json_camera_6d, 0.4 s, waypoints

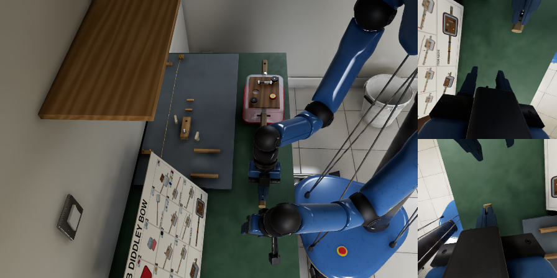R 172 180 1151, 4 81 58, -99 -4 12, 4. L 130 274 1075, -25 36 90, 96 20 19, 44. Base. Camera 1142, -8 -59 -80
{"right": {"position": [0.172, 0.180, 1.151], "rotation": [-0.121, 0.581, -0.805, -0.992, -0.040, 0.120], "gripper": 0.004}, "left": {"position": [0.130, 0.274, 1.075], "rotation": [0.111, -0.912, 0.394, 0.963, 0.197, 0.186], "gripper": 0.044}, "base": [0.000, 0.000, 0.000]}

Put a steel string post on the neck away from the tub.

{"right": {"position": [0.173, 0.186, 1.160], "rotation": [-0.122, 0.582, -0.804, -0.992, -0.041, 0.121], "gripper": 0.000}, "left": {"position": [0.130, 0.274, 1.074], "rotation": [0.111, -0.912, 0.395, 0.963, 0.197, 0.186], "gripper": 0.044}, "base": [0.000, 0.000, 0.000]}
